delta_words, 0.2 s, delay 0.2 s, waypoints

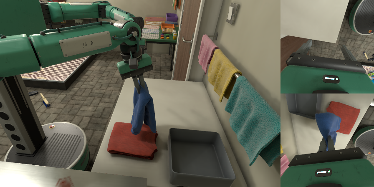R 11 328 524, 24 97 0, -93 23 -29, 7. L -18 399 1014, 0 100 0, -99 0 10, 105. Base. Camera 571, 1 55 84, 100 -3 0

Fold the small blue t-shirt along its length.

R right 10 near 20 tipaway 2 cw 12 tipright 3 L right 0 tipleft 1
